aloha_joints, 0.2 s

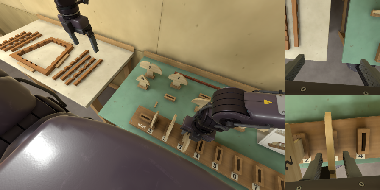R joints 111 27 -122 130 -62 1 8, 323 -92 119, 1 0 -100, 0 -100 0, 40. L joints -5 135 -5 100 -69 42 108, 407 484 331, 0 0 -100, 0 -100 0, 110. Torso joints 809. Base. Head 28 57. Camera 116 35 646, 47 25 -84, 47 -88 0
[-0.085, 2.364, -0.091, 1.742, -1.199, 0.740, 1.885, 1.00, 1.935, 0.465, -2.121, 2.269, -1.079, 0.009, 0.147, 0.36, 0.809, 0.000, 0.000, 0.000, 0.491, 1.003]

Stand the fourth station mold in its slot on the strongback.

[-0.085, 2.364, -0.092, 1.742, -1.199, 0.740, 1.885, 1.00, 1.940, 0.466, -2.115, 2.271, -1.083, 0.016, 0.149, 0.36, 0.809, 0.000, 0.000, 0.000, 0.491, 1.003]
